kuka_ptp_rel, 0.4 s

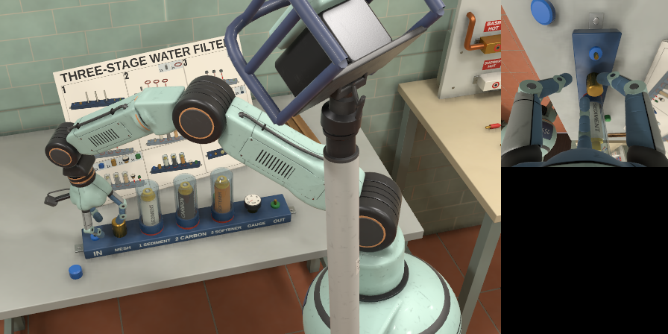R joints -16 50 66 -8 68 94, 564 146 92, -14 -14 -98, 28 -96 9, 44, tips 0 -30 146, 26 15 147, -26 16 147. Torso joints 290. Base. Camera -335 944 1266, 40 -64 -65, -85 -53 1

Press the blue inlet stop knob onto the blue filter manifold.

PTP_REL {A1 -4.64, A2 2.44, A3 -1.58, A4 2.80, A5 -7.27, A6 -2.35}
GRIP(44.7)
